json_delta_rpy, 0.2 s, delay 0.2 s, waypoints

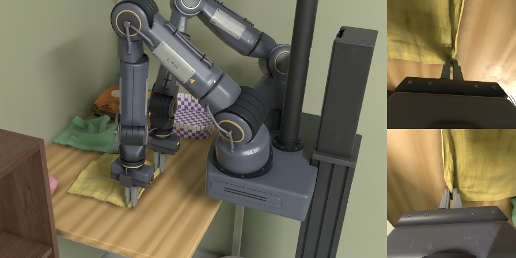R 354 49 22, 5 0 -100, 100 3 5, 7. L 350 242 25, 5 0 -100, -100 -2 -5, 6. Base. Camera -210 1222 866, 32 -82 -48, -93 -38 3

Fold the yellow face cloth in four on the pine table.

{"right": {"position": {"x": 22.4, "y": -0.8, "z": 33.4}, "rotation": {"roll": 0.3, "pitch": -0.4, "yaw": 0.0}, "grip": 0.07}, "left": {"position": {"x": 20.9, "y": -0.6, "z": 33.1}, "rotation": {"roll": -0.3, "pitch": -0.1, "yaw": 0.0}, "grip": 0.06}}
